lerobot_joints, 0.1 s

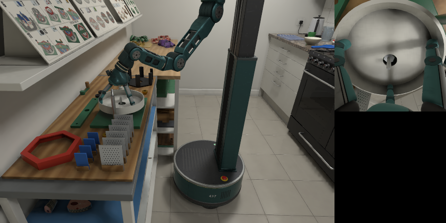R joints -42 42 75 -15 -80 -158, 525 356 77, 0 0 -100, -95 -30 0, 148, tips 0 -97 143, 82 47 149, -82 47 149. Torso joints 637. Base. Camera 280 1304 527, 2 -88 -47, -100 -3 0
{"j1.pos": -41.5, "j2.pos": 42.2, "j3.pos": 74.6, "j4.pos": -15.2, "j5.pos": -79.8, "j6.pos": -158.5, "grip.pos": 100, "thumb_x.pos": 0.0, "thumb_y.pos": -97.0, "thumb_z.pos": 143.3, "index_x.pos": 82.2, "index_y.pos": 47.5, "index_z.pos": 149.3, "middle_x.pos": -82.1, "middle_y.pos": 47.4, "middle_z.pos": 149.5, "t1.pos": 636.7, "forward.pos": 0.0, "left.pos": 0.0, "turn_left.pos": 0.0}

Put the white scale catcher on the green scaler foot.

{"j1.pos": -41.2, "j2.pos": 42.7, "j3.pos": 73.9, "j4.pos": -14.5, "j5.pos": -79.9, "j6.pos": -159.2, "grip.pos": 100, "thumb_x.pos": 0.0, "thumb_y.pos": -118.0, "thumb_z.pos": 128.4, "index_x.pos": 100.3, "index_y.pos": 57.5, "index_z.pos": 124.3, "middle_x.pos": -97.6, "middle_y.pos": 56.7, "middle_z.pos": 126.0, "t1.pos": 636.8, "forward.pos": 0.0, "left.pos": 0.0, "turn_left.pos": 0.0}
